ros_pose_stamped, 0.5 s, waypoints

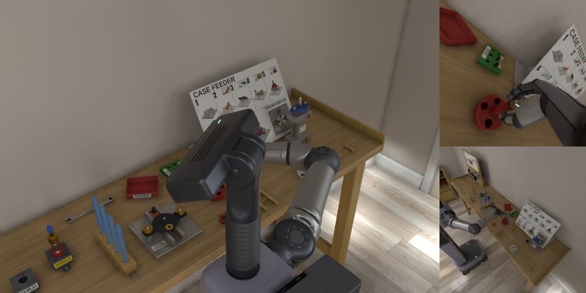R 538 -303 79, 0 1 -100, 89 -45 -1, 26, tips 13 20 105, 20 59 106, 5 59 105, -8 33 55. Base. Camera -403 395 1079, 63 -49 -60, -63 -78 -3
pose: {position: {x: 0.5378, y: -0.3031, z: 0.0789}, orientation: {x: -0.851, y: -0.526, z: 0.000, w: 0.003}}
gripper: {position: 0.0264}
thumb: {thumb_x: 0.0126, thumb_y: 0.0201, thumb_z: 0.1046}
index: {index_x: 0.0196, index_y: 0.0591, index_z: 0.1055}
middle: {middle_x: 0.0055, middle_y: 0.0592, middle_z: 0.1053}
ring: {ring_x: -0.0083, ring_y: 0.0334, ring_z: 0.0552}
base: {forward: 0.0000, left: 0.0000, turn_left: 0.000}

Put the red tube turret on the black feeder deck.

pose: {position: {x: 0.5378, y: -0.3033, z: 0.0781}, orientation: {x: -0.851, y: -0.526, z: 0.000, w: 0.003}}
gripper: {position: 0.0147}
thumb: {thumb_x: 0.0126, thumb_y: 0.0267, thumb_z: 0.1049}
index: {index_x: 0.0196, index_y: 0.0536, index_z: 0.1053}
middle: {middle_x: 0.0055, middle_y: 0.0543, middle_z: 0.1053}
ring: {ring_x: -0.0083, ring_y: 0.0331, ring_z: 0.0552}
